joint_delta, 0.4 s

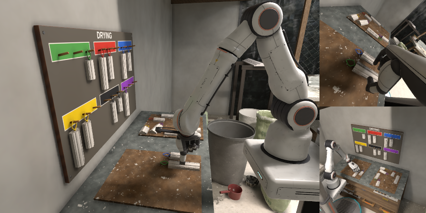R joints -7 22 129 146 -60 -22, 463 -87 836, -1 -1 -100, -10 -99 1, 33, tips 22 29 160, 22 104 161, 9 62 105, -14 57 94, -30 55 84. Torso joints 537. Base. Camera 490 741 1382, 9 -94 -32, -100 -9 -1

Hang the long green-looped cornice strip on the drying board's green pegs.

R497556493453538543499t500500500i500500500m500500500r500500499l500500499 B500500500
